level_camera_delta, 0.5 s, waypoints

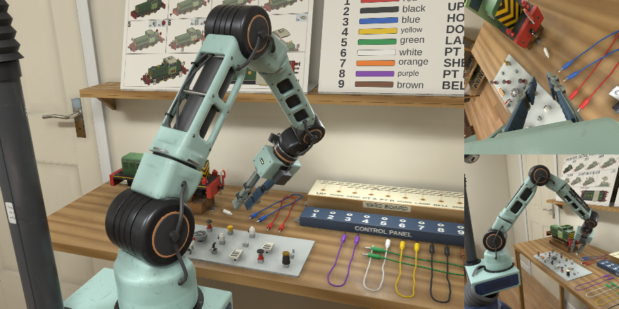R 7 501 1146, -54 78 31, 78 34 52, 29. Base. Camera 1376, -2 31 95, 100 5 0

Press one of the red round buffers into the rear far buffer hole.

R514498419449544487500 B500500500
